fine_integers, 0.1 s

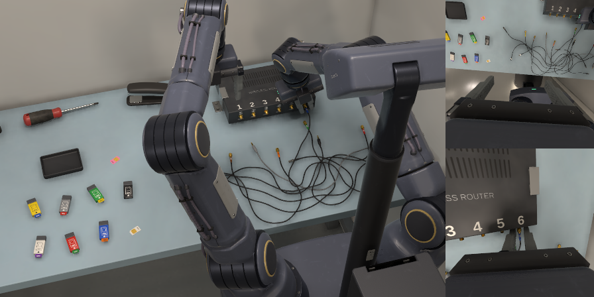R 604 -121 34, 10 -28 -95, 1 -96 28, 16. L 392 183 347, 0 0 -100, 0 -100 0, 110. Camera -687 410 1446, 64 -15 -75, -24 -97 -1
60398,-12119,3421,28521,288,1472,1622,39218,18319,34707,-31411,-14,31,11000

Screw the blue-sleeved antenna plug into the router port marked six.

60361,-11888,3364,26678,405,1360,1622,39235,18316,34702,-31414,-13,15,11000
